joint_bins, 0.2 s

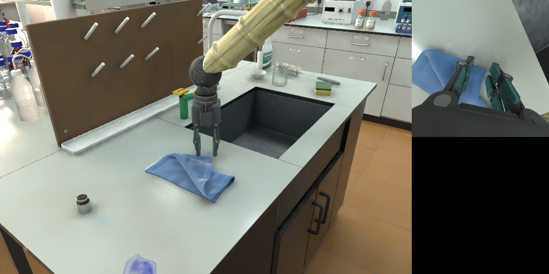R joints 130 14 -23 83 12 -47 66, 795 -562 836, 1 -1 -100, -99 15 -1, 36. Torso joints 519. Camera 898 276 1328, -11 -87 -48, -99 13 -2

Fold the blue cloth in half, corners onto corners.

126 128 129 129 128 131 128 82 128
